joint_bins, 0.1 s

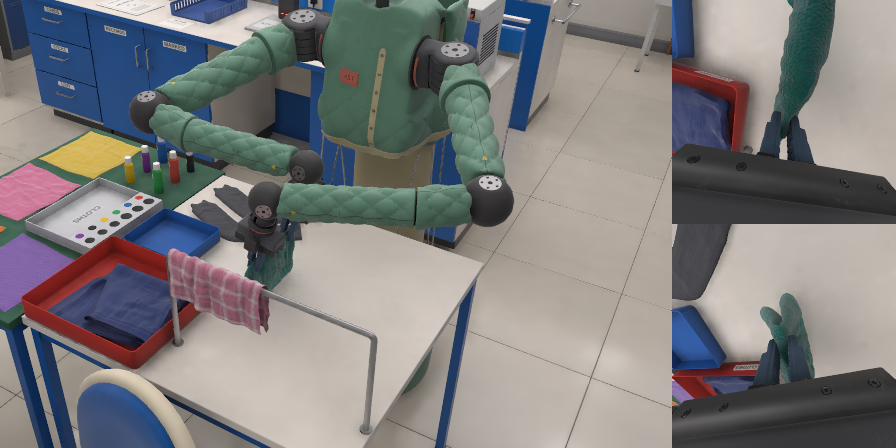R joints 78 25 -91 117 71 -102 93, 608 25 150, 10 -21 -97, 1 98 -21, 12. L joints 79 34 -88 101 86 -77 67, 761 29 150, -3 -21 -98, -1 98 -21, 10. Torso joints 731. Base. Camera 1940 863 1242, -74 -38 -56, -48 87 4

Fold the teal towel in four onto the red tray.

130 128 126 129 129 130 129 17 128 128 128 128 128 128 129 15 129 128 128 128
